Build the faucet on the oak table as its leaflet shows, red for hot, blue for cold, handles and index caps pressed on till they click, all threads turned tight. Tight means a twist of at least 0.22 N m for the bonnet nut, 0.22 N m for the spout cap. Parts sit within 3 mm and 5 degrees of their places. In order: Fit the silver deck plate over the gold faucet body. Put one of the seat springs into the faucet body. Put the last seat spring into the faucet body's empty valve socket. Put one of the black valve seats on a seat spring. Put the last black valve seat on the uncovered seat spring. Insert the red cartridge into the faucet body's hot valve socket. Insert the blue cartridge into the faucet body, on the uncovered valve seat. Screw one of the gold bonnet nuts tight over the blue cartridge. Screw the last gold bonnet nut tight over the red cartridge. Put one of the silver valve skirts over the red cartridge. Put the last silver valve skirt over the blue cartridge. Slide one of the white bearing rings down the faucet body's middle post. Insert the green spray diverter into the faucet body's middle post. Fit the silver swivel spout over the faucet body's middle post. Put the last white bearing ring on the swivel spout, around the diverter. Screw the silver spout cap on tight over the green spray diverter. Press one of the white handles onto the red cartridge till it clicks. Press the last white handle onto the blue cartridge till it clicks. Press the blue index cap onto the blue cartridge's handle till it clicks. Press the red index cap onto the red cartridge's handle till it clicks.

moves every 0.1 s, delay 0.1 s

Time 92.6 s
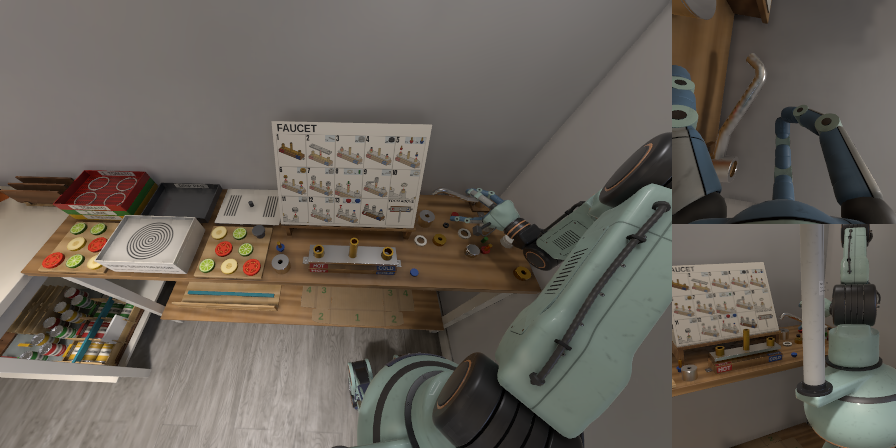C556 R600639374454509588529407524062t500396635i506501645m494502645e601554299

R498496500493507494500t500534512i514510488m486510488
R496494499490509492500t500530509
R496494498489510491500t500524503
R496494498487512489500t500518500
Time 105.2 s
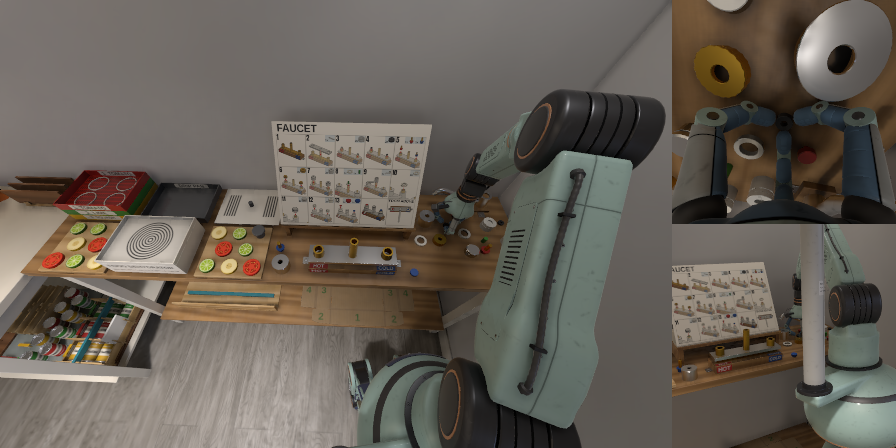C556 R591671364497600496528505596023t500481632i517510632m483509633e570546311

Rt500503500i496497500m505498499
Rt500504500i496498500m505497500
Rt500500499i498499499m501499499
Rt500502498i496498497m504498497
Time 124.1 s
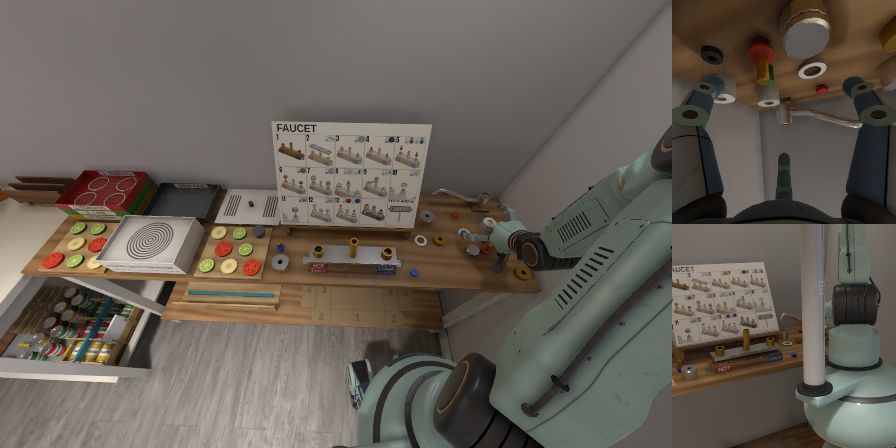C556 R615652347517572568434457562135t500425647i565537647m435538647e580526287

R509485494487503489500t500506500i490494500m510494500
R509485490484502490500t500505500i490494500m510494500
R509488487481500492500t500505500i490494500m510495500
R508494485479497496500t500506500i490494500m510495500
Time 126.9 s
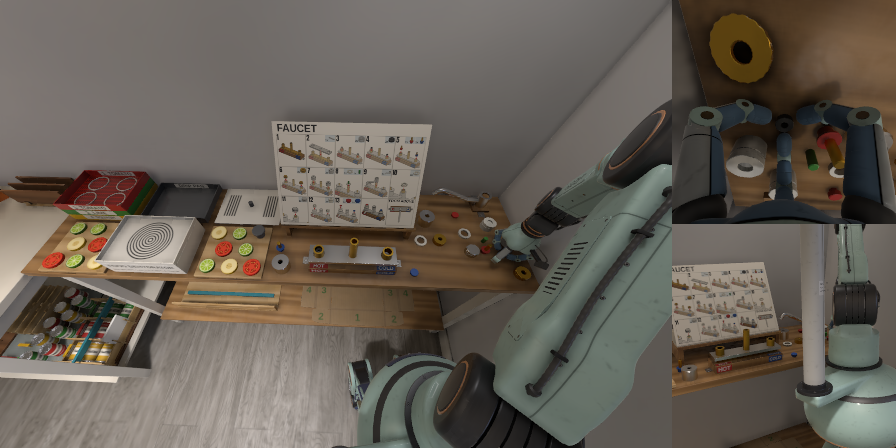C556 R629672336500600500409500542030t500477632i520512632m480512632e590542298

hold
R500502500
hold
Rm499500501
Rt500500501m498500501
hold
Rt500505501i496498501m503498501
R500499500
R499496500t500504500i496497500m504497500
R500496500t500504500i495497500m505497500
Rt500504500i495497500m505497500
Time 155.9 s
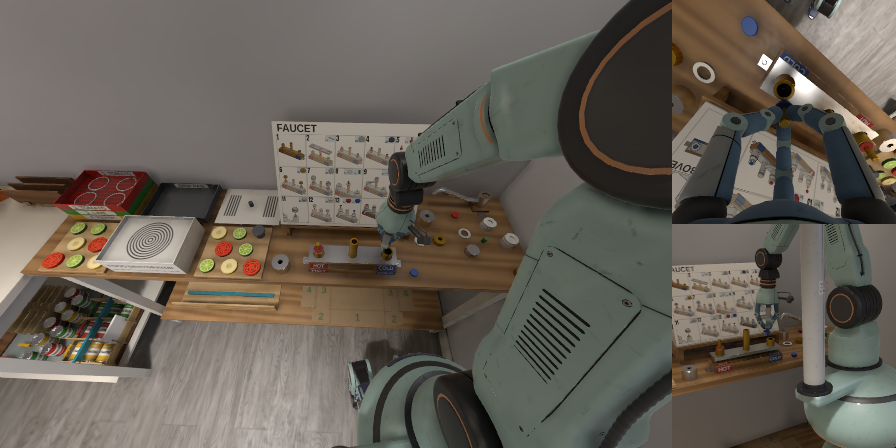C556 R529639331500600500400500493006t500490646i510505646m490506646e540512274

R505504492506500504500
R507504490507500505500
R506504491507500504500
R504504494504500502500
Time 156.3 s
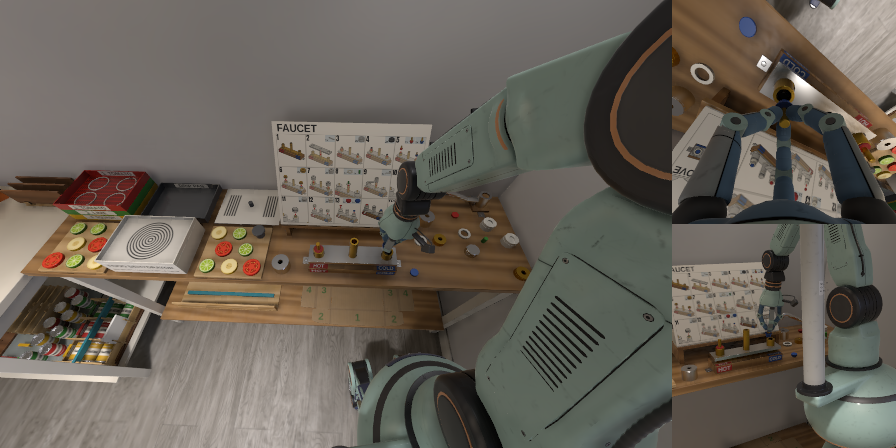C556 R531641329495600507400495493006t500490646i510505646m490506646e542511270

R502504498
R501504499
R501503499
R501501498m512493493
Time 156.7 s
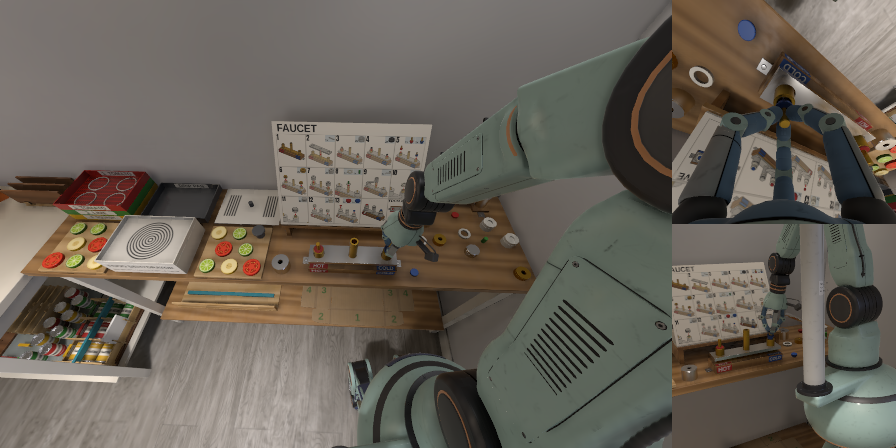C556 R532642327493599511401494492006t500490646i510505646m490506646e543510269

R501501497
R500501499497500498500
R499502502494500496500
R498503505492500495500
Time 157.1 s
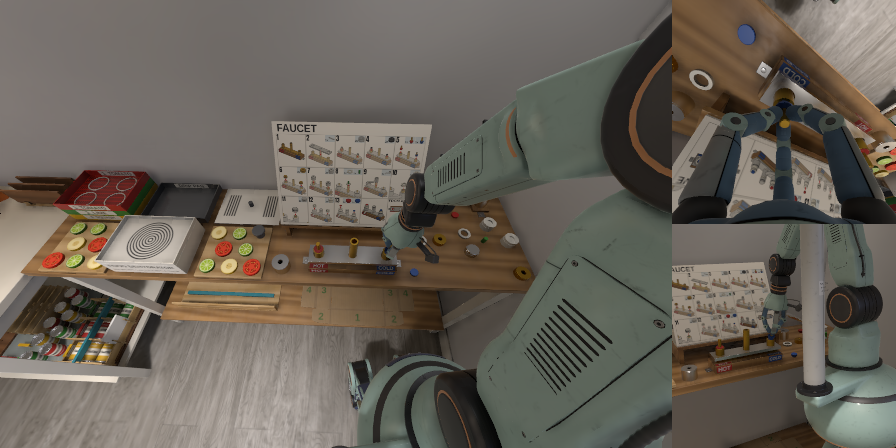C556 R532643326494599509400494492006t500489646i510506646m489505646e542511270

R497503505492500495500
R498504503
R499505501499500499500
R500505500
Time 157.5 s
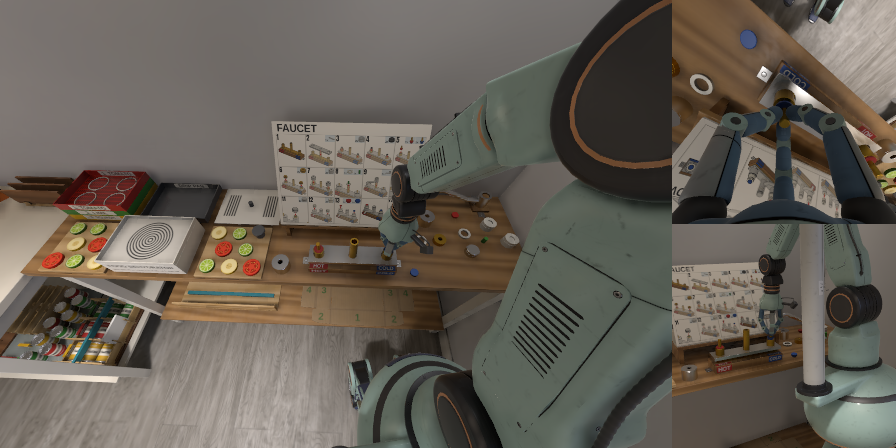C556 R532644328500600500400500493006t500490646i510505646m490505646e541513276

R500504500
hold
hold
hold
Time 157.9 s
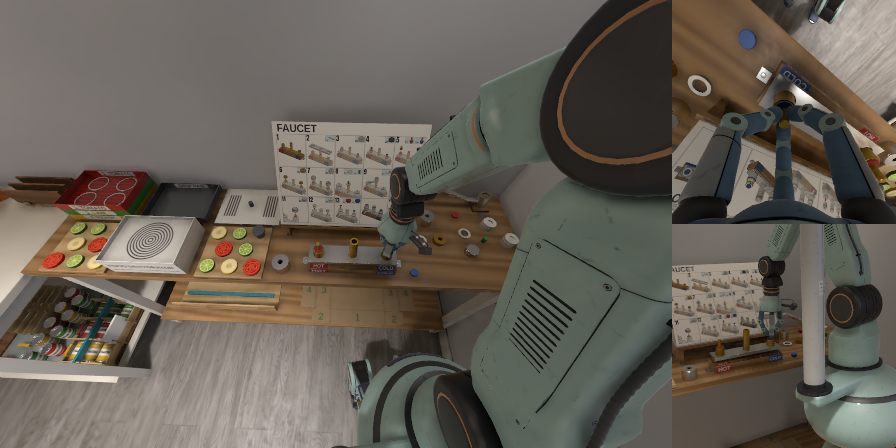C556 R532646328500600499400500493006t500490646i510505646m489505646e540514277

Rt500505497i493496496m506497497
Rt500499500i499500500m501500500
Rt500498500i502501500m498501500
Rt500496500i503502500m497502500
Rt500489500i509505500m491505500
Rt500478500i519511500m480512500
Ri516510500m484510500
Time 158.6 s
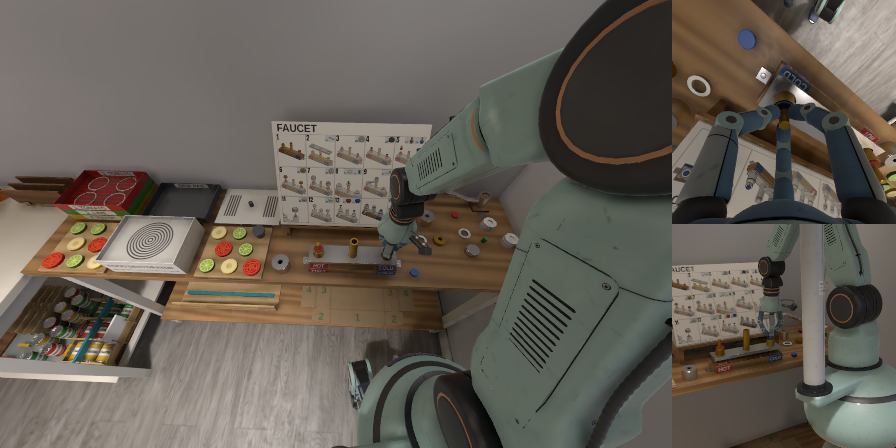C556 R532646328500600499400500493016t500484646i514508646m486507646e540514277

Rt500489500
Rm497502500
hold
hold
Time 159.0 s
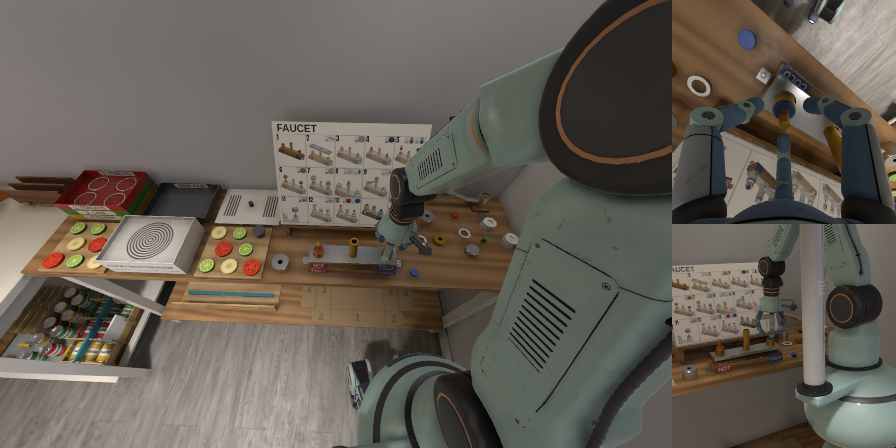C556 R532646328500600499400500493053t500466646i529517646m470517646e540514277

R500499500
R500496500
R500493500
R504489500500501500500
R511486499500502500500
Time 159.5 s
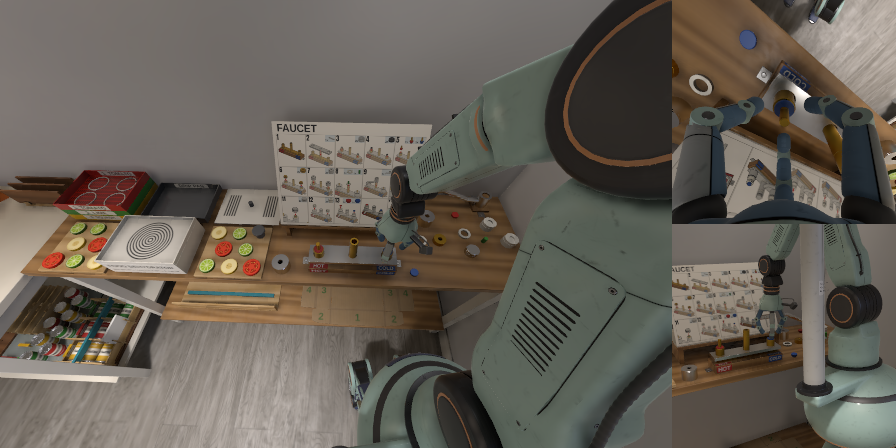C556 R532644328500600500400500493053t500466646i530517646m470517646e540513276

R522486497500505499500
R535490496500509499500
R544494495500512498500
R549498495500513498500
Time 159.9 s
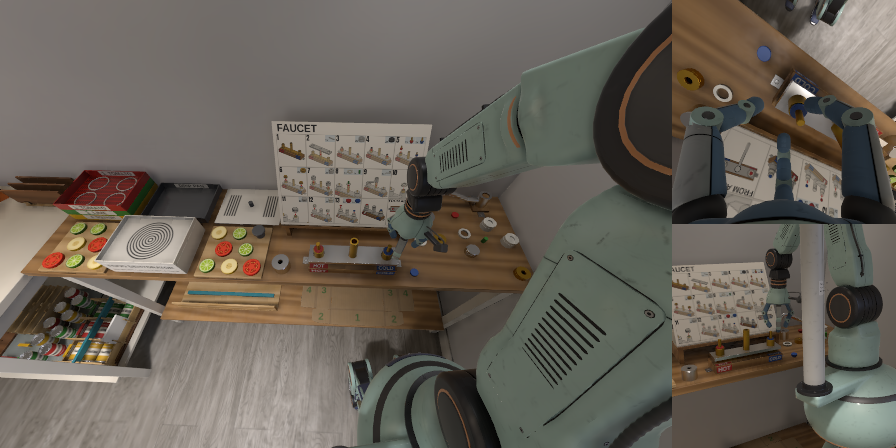C556 R541639327501600500400501501053t500466646i530518646m470517646e544511271

R552501495500514498500
R552504495500514498500
R552507496500514497500
R552510497501515497500
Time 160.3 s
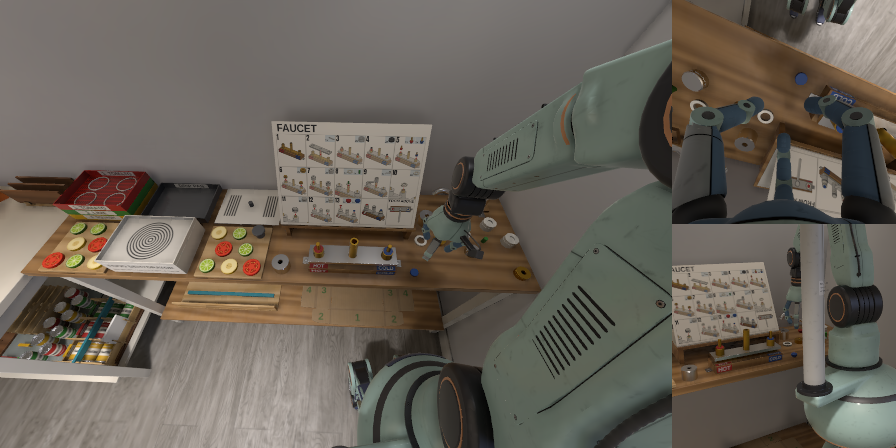C556 R563639325503600499402503521053t500466646i530518646m470517646e549511270

R552511497501515497500
R553512497501515497500
R552512497501515498500
R552513498501515498500
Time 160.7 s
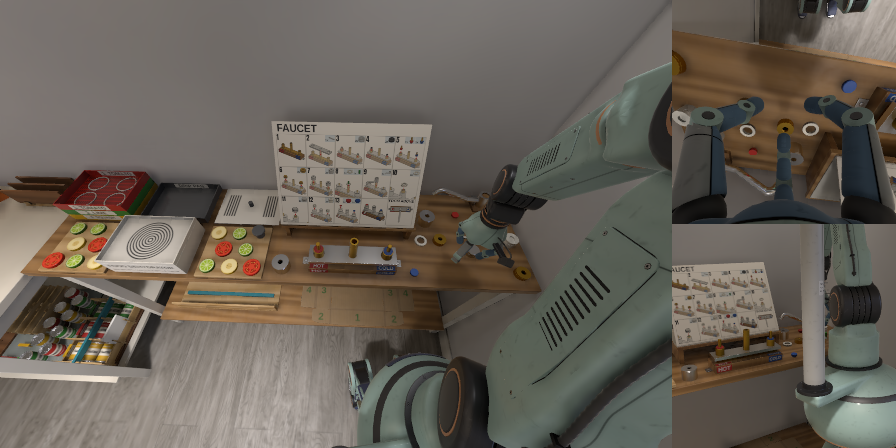C556 R586643323505600500409505542053t500466646i530518646m470517646e557513275

R550514497501514497500
R550516496501513497500
R550517495501513498500
R550519495501512498500
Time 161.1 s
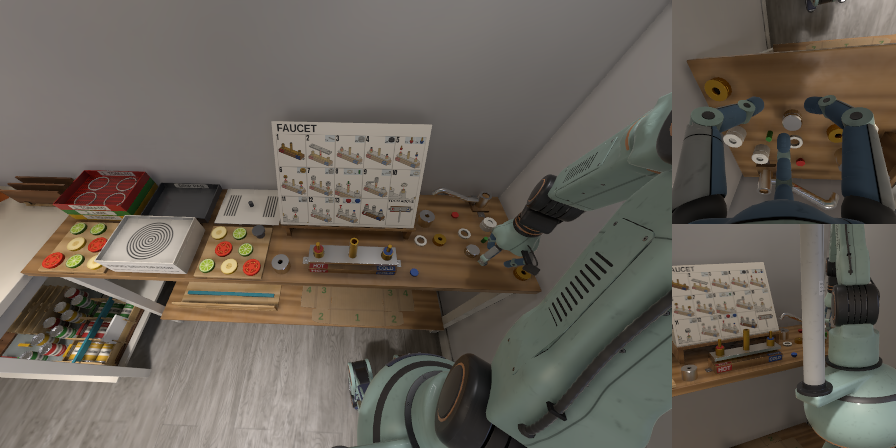C556 R609649322507600500421506561053t500466646i530518646m470517646e569519281

R548519494501512497500
R544517494501511498500
R535513496501509498500
R523509497500506498500
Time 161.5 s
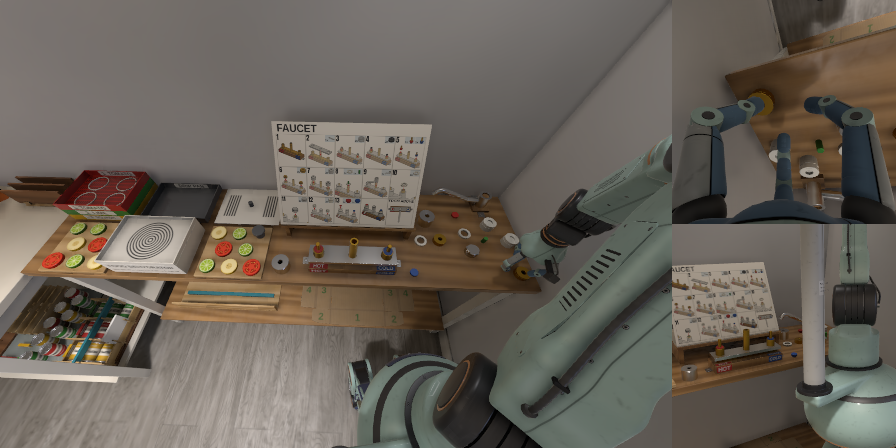C556 R629657320509600500433506574053t500466646i530518646m470517646e583527285

R513506498500503499500
R505502500
hold
hold
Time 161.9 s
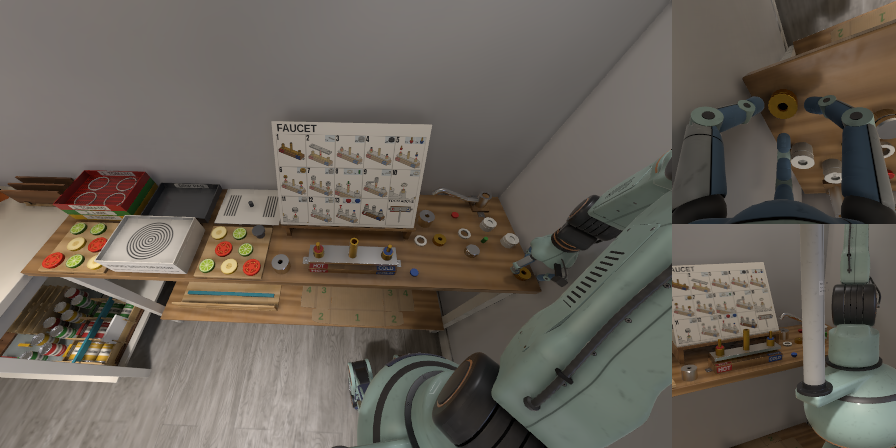C556 R636660319510599499437507578053t500466646i530518646m470517646e587530286

hold
R500505500
R501510499
R502515499
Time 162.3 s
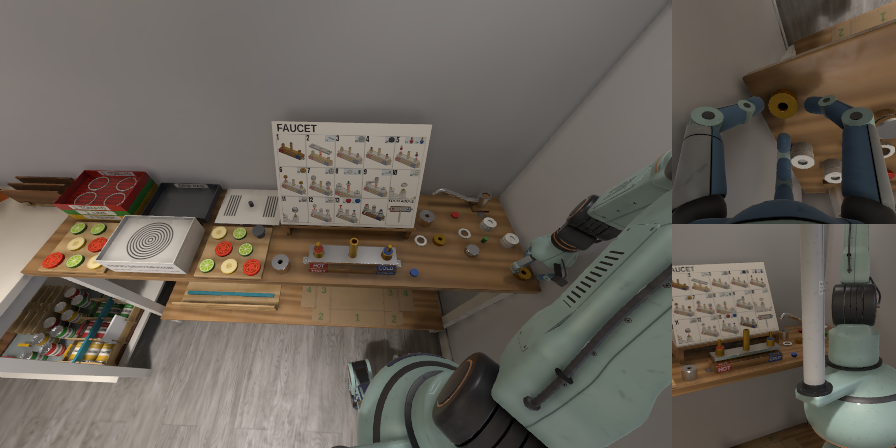C556 R636660319510599499437507577053t500466646i530518646m470517646e587530287

R502516499
R502513500
R501508500
R500503500
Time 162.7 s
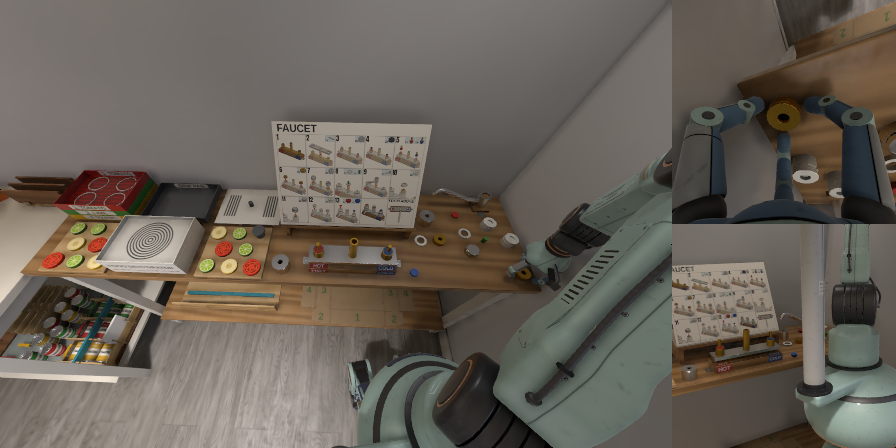C556 R637667319510599499437507577053t500466646i530518646m470517646e590534289

hold
hold
Rt500504500i497498500m504498500
hold
Rt500504500i497498500
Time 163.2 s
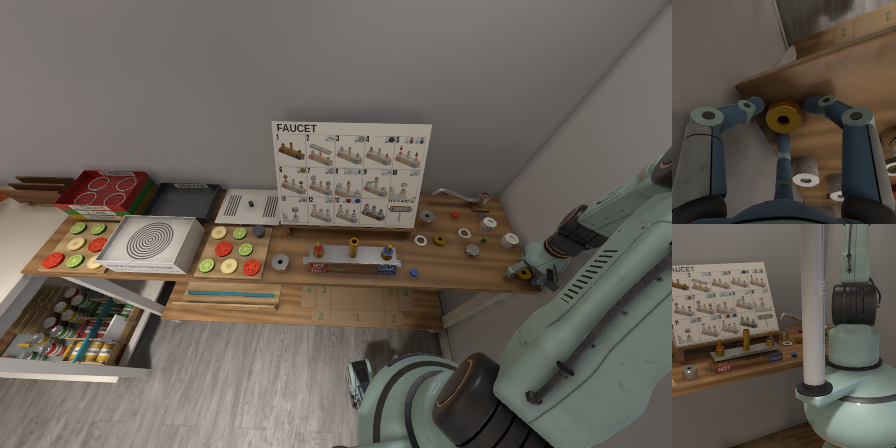C556 R637667319510599499437507577051t500467646i529517646m471517646e591534289

Rt500504500i497498500m504498500
Rt500504500i497498500
Rt500504500i497498500m504498500
Rt500504500i497498500m504498500
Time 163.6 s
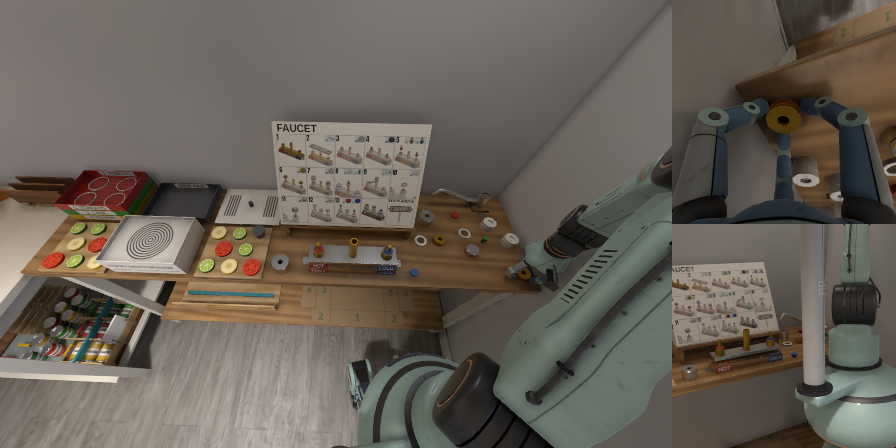C556 R637667319510599499437507577041t500472646i525515646m475514646e591534289

Rt500499500i497498500m499500500
Rt500501500i500499500m501499500
Rt500507498i492496497m508495497
Rt500512495i487492494m515491493
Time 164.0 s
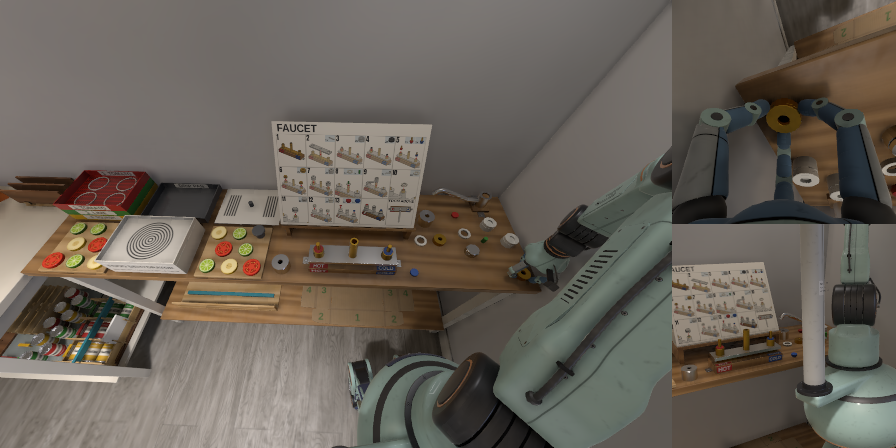C556 R637667319510599499437507577039t500473647i524514647m476514647e591534289

Rt500510496i488493495m513493494
R500499500t500511496i487492495m514492494
R500497500t500510496
R497493500500499500500
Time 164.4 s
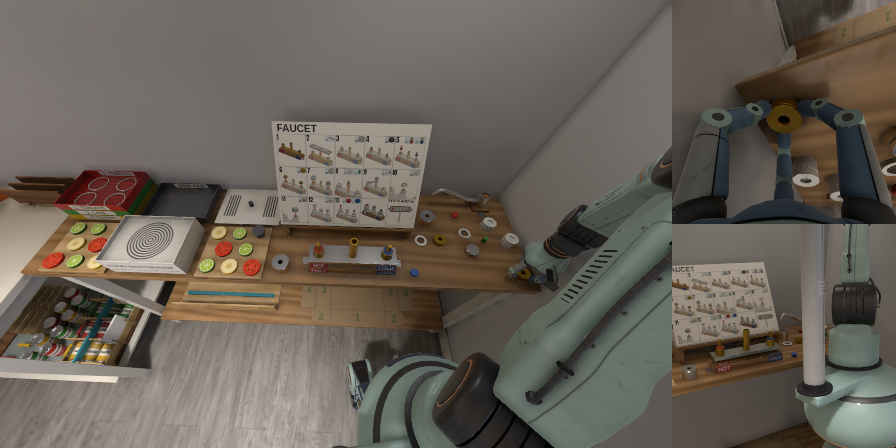C556 R637667319510599499437507577035t500475646i522513646m478513646e591534289

R491487500500496500500i487493494
R481483500500489501500
R470482500499482502500
R460481500498476502500t500511496i487492494m515492494
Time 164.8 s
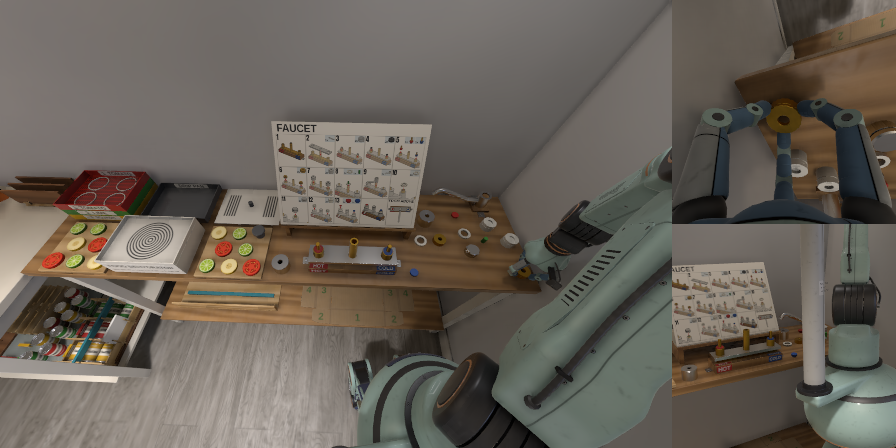C556 R633662319510599500431507572035t500475646i522513646m477513646e586530287

R455482501498472502500t500513495i485491493m517491492
R452482501499470502500t500514494i483490491m519490491
R452483502499471502500t500515494i482489491m520489490
R452483503499471503500
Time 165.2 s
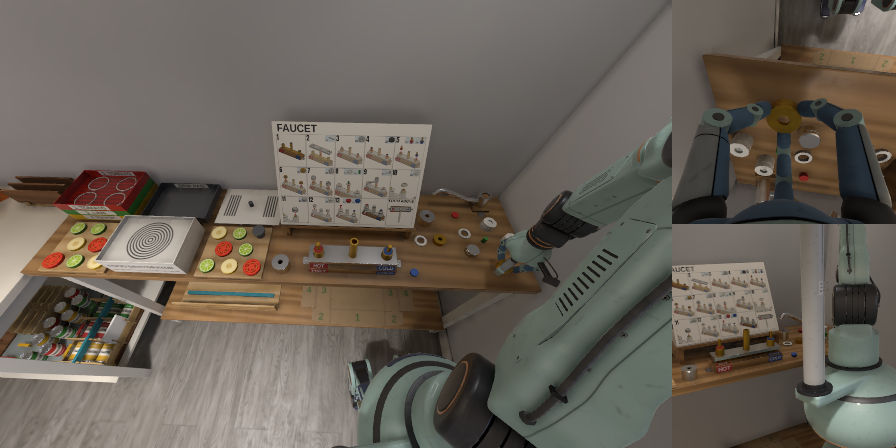C556 R614654319508600502408506539034t500475646i522513646m478513646e574521283

R452484505499471503500
R452484507500471502500
R452485507500471502500
R452485507500471502500
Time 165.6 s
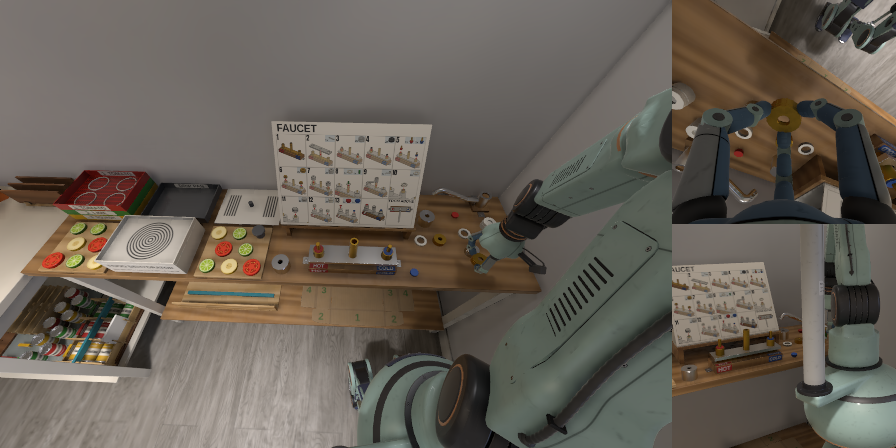C556 R593647321505600503400505496034t500475646i521513646m478513646e561515277

R453485508500472502500
R452484508500471502500
R451485508501471502500
R452487507501471502500
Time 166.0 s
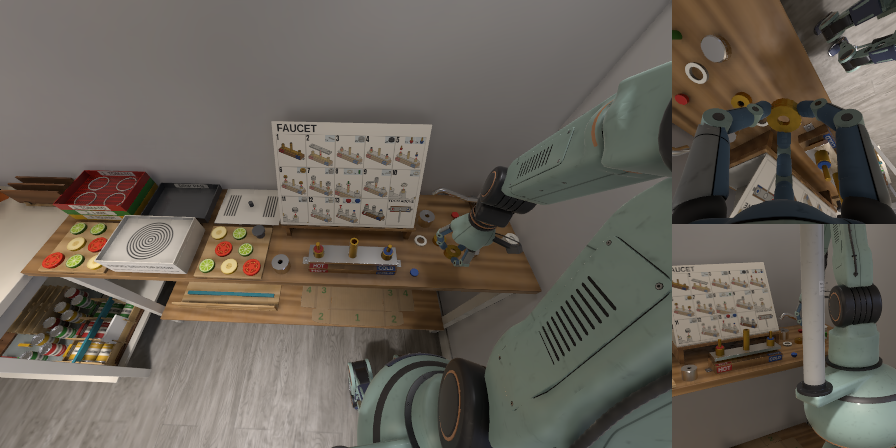C556 R572641324501600504411503454034t500475646i521513646m478513646e552511270

R451489506501470502500
R450494504502469502500
R450498501502467502500
R451501500502467501500
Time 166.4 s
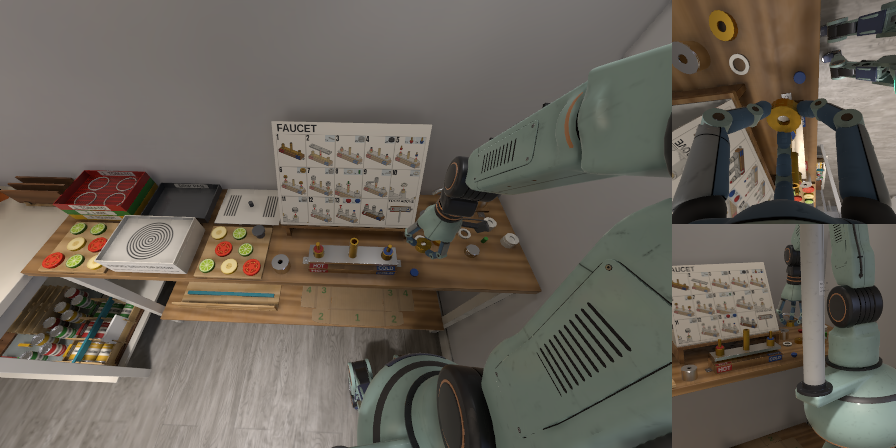C556 R550636326498600506440504420034t500475646i521513646m478513646e546509265

R454502500503469501500
R463502500502475501500
R474501500501483501500
R485501501501491501500
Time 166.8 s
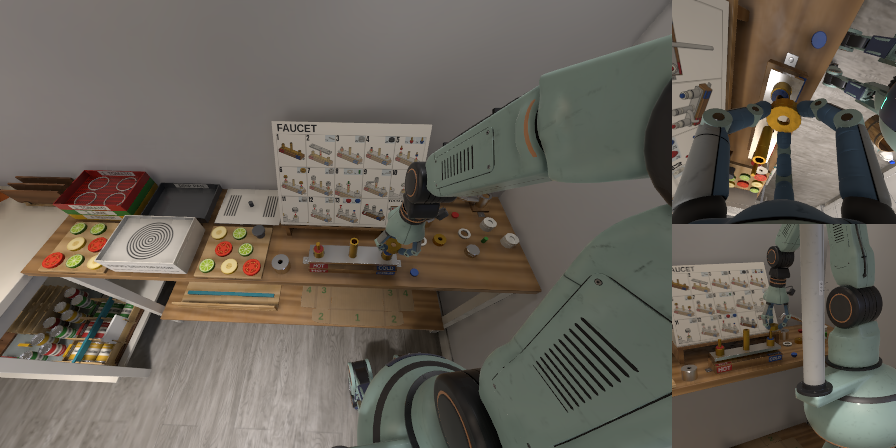C556 R531637325495600507481506402034t500475646i521513646m478513646e543509265

R494501501501496501500t500513495i486491493m516491493
R499500500t500510496i489492495m513492495
hold
Rm513492494
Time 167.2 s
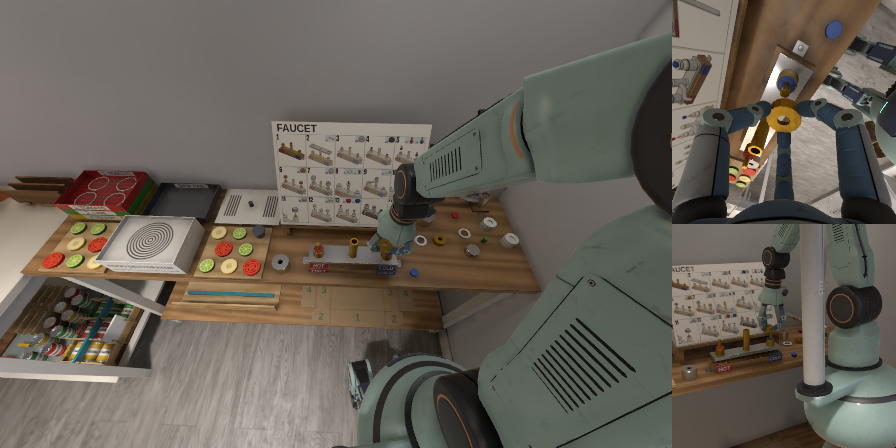C556 R527637325494599508490507401034t500475646i522513646m478513646e542509265

R503500502500501502500
R507500504499501502500
R506500504
hold
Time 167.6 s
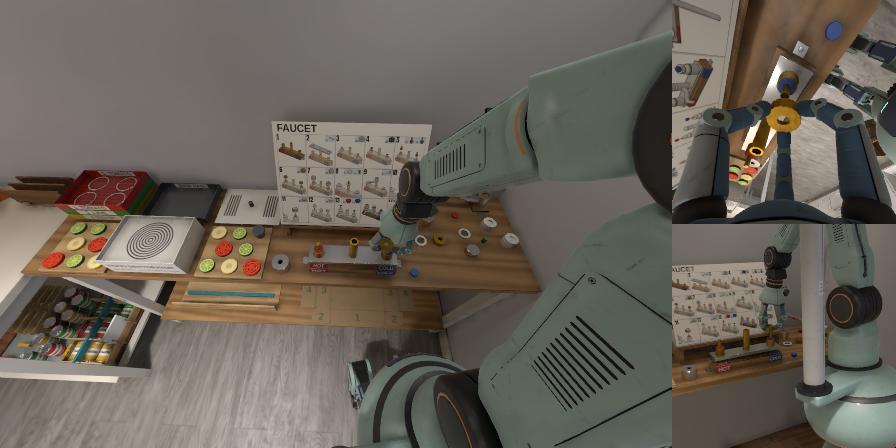C556 R528637326492599507489506401034t500475646i522512646m478513646e542509266

hold
hold
R502500500500506501500
R504500501500512502500
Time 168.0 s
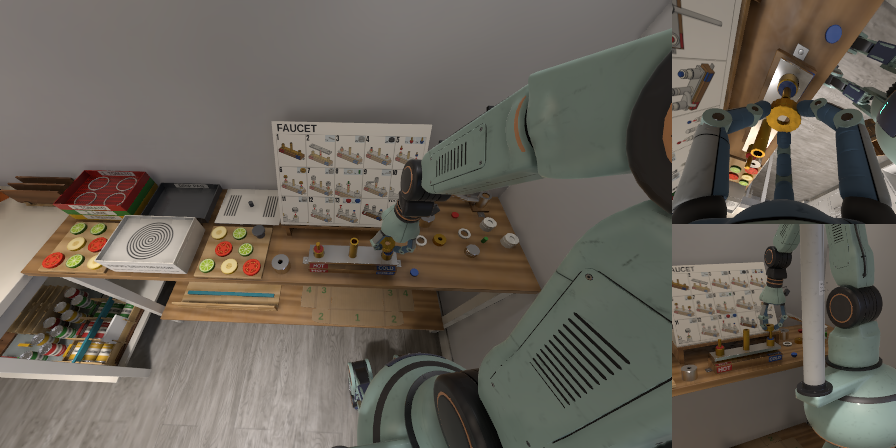C556 R529637327492599507488506401034t500475646i522512646m478513646e542509266

R505500502500515502500
R505500502500516502500
R504500502500514501500
R503501501500511501500
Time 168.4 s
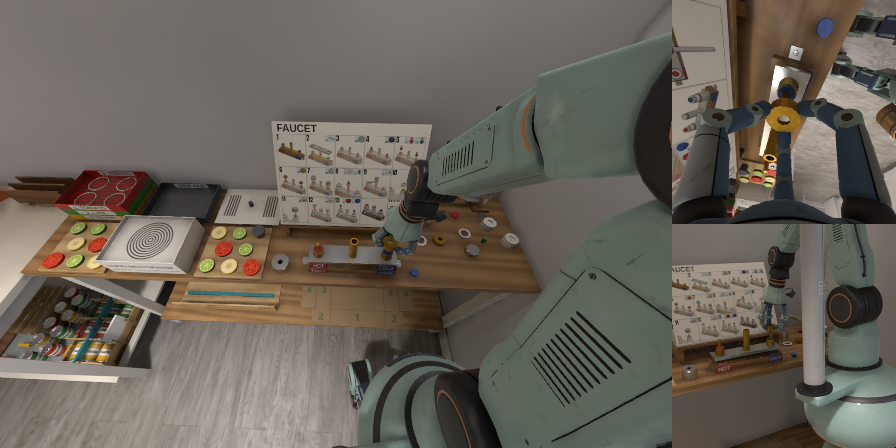C556 R531637327490599509466505406034t500475646i522512646m478513646e543509266

R502507500500506501500
R501512500
R500511500
R500508500
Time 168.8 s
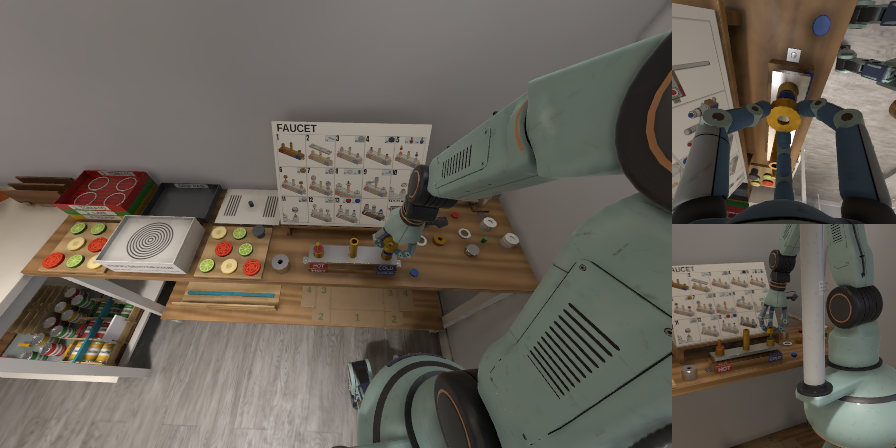C556 R531641328490599510459505409034t500475646i522512646m478513646e543510268

R500507500
R500506499
R500504500
R500501500
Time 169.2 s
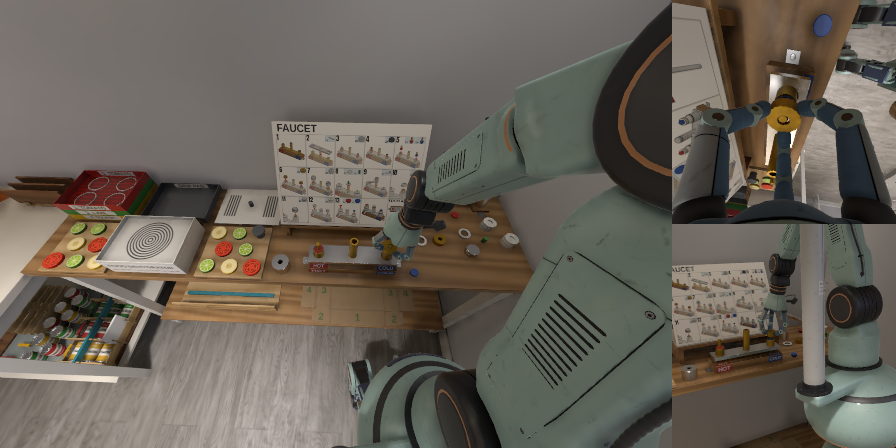C556 R531643327490599510459505409034t500475646i522512646m478513646e543511271

hold
hold
R500507500
R500513500
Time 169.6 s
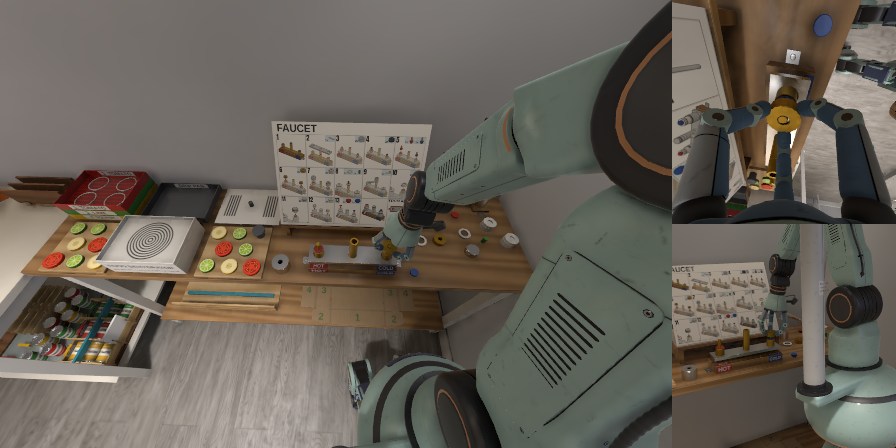C556 R531644328490599510459505409034t500475646i522512646m478513646e543511271

R500512500
R500509500
Rt500511496i487492494m513491494
Rt500514495i485491493m514490493
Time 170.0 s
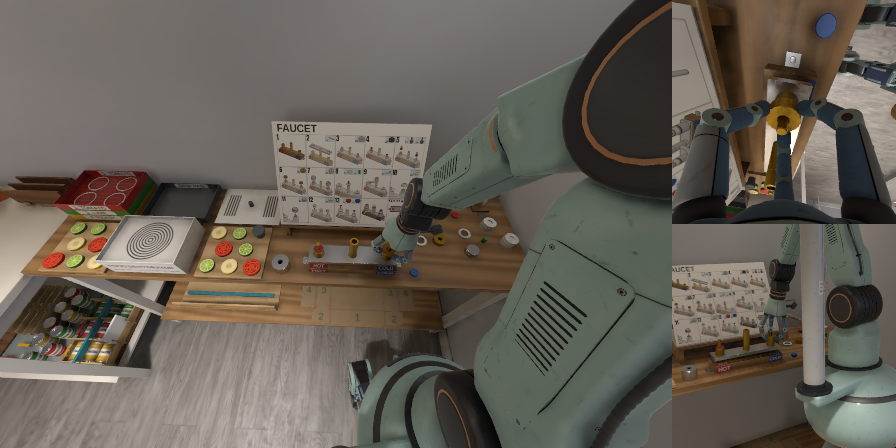C556 R531649328490599510459505409034t500474646i522512646m479512646e542513275

Rt500516494i483491492m516490492
Rt500516493i482490491m517489491
R500501500500503500500t500519492i479488489m520487489
R499502500500515500500t500521490i477487487m522486487
R499502499499528500500i476487487
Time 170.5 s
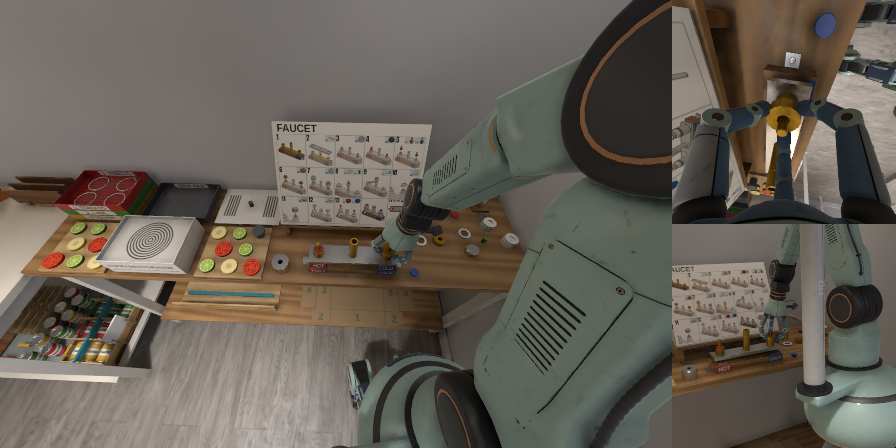C556 R532648328490599511455505411033t500475646i522512646m479512645e542513276

R499502499499539499500m522485487
R498502499500545499500
R498502499500548500500
R498502499500548500500
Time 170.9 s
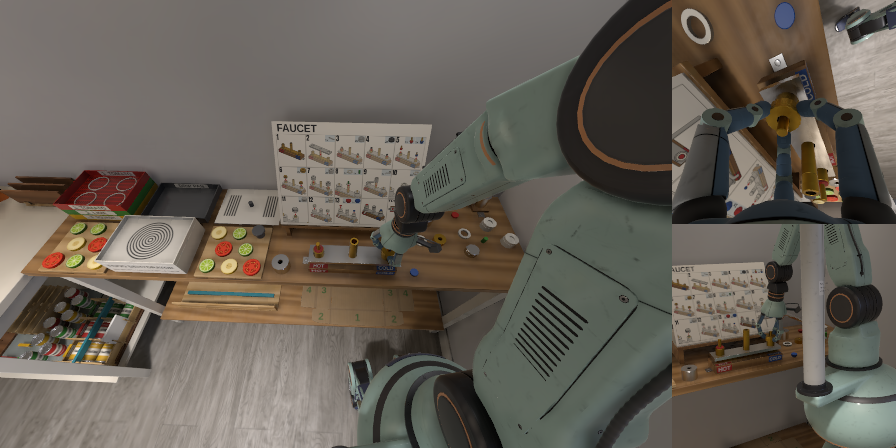C556 R531649328498599514413505451033t500475646i522512645m479512645e541512275

R498502500499550500500
R498502500499552500500
R498502500500554499500
R499502501500555499500
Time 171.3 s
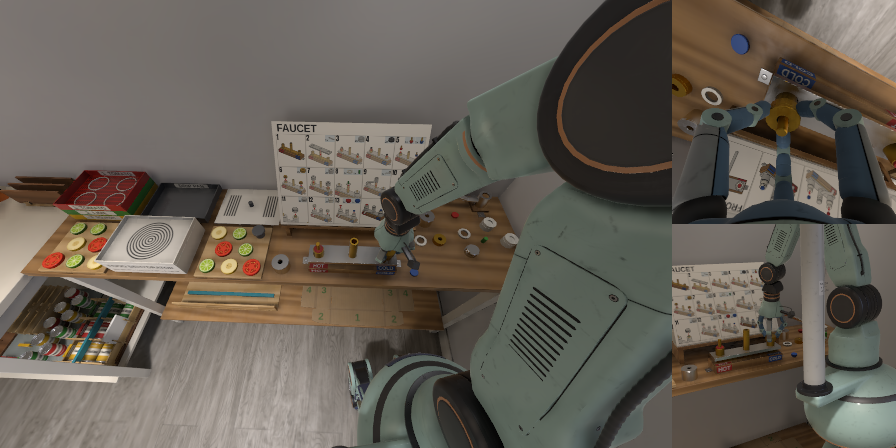C556 R531649328508599511403505524033t500475646i521512645m479511645e538513276

R499502501500556500500
R499502501500556500500
R500502501500555500500
R500502501500556500500
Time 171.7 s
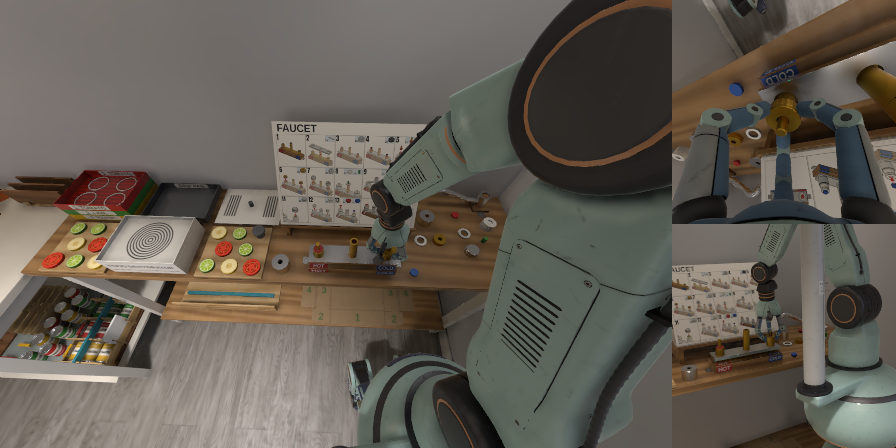C556 R531649328514599502452505588033t500475646i521512645m478511645e536515279

R500502501500555500500i478486487
R500502501500555500500
R501502501500555500500
R501502500499555500500
